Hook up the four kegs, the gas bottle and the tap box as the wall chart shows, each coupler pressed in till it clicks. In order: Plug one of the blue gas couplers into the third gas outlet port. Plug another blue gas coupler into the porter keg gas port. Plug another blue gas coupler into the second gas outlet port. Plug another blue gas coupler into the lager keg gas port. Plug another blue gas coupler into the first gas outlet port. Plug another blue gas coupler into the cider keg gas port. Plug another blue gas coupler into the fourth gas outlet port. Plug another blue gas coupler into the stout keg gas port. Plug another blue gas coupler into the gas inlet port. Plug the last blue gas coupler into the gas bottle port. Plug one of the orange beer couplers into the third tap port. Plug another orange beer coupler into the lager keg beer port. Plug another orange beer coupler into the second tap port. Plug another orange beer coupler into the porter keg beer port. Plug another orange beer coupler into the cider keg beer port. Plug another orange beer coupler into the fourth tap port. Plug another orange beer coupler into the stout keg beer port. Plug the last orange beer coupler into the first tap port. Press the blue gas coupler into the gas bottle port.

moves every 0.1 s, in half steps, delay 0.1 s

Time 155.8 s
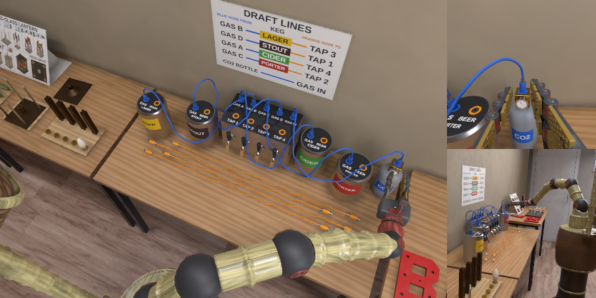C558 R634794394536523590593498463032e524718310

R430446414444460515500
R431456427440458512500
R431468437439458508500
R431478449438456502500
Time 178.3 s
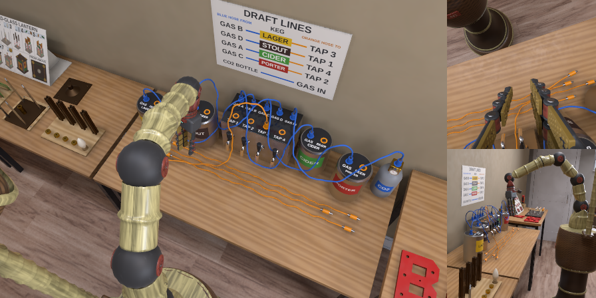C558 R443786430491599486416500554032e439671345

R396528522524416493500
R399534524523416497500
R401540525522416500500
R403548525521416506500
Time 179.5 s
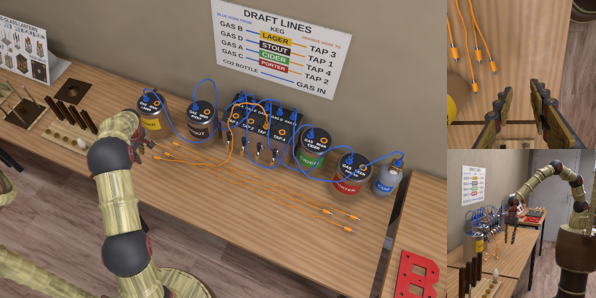C558 R391828447487599505464500407032e418692364

R528580571
R533546568
R532522555
R522502533
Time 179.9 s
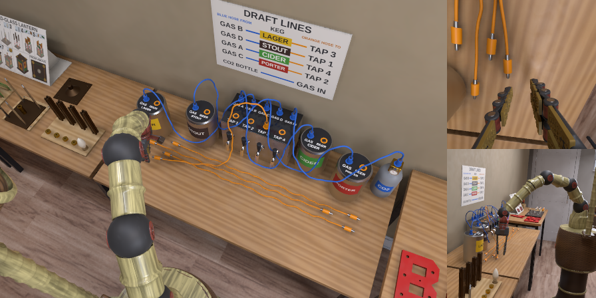C558 R394846460485599502479499402032e419710378

hold
hold
hold
R502498498
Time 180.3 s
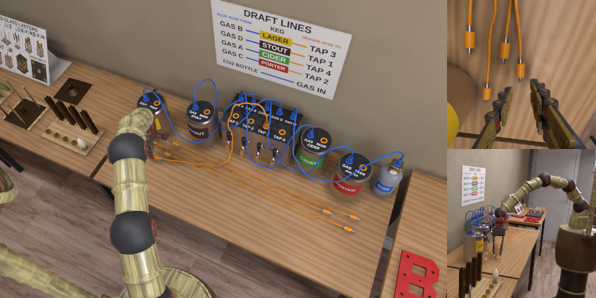C558 R397847465485599503478500402032e420713380

hold
R504498499
hold
R505496497
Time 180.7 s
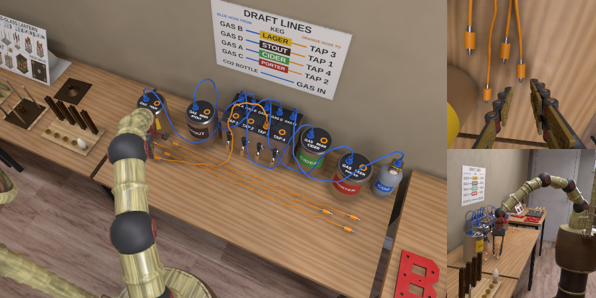C558 R397847465485599503478500403032e420713380

R503496496
hold
hold
R516510493500504500500
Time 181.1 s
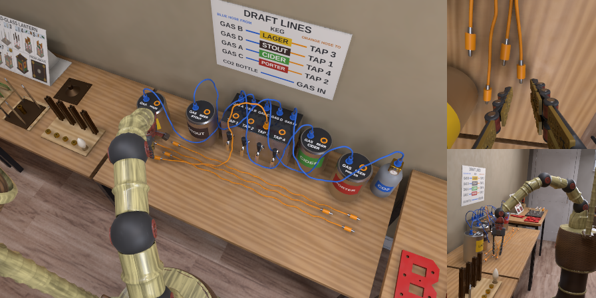C558 R397847465485599503478500403032e420713380

R531524490502508500500
R538534485
R533530488502504500500
R526526491500504500500
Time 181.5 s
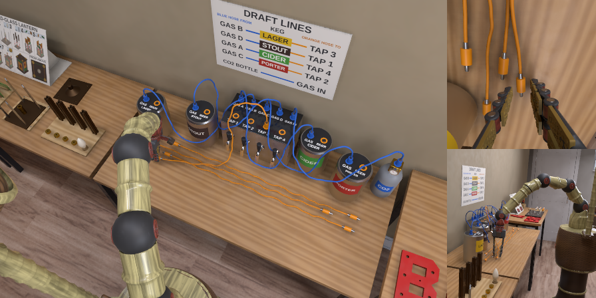C558 R403853463485599505474500403032e423715381

R518520491
R509512494
R505506497
hold
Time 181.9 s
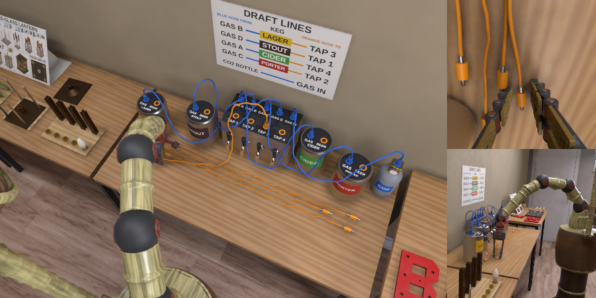C558 R406857462485599504472500404032e425717382

hold
hold
R501498496500500500468
hold
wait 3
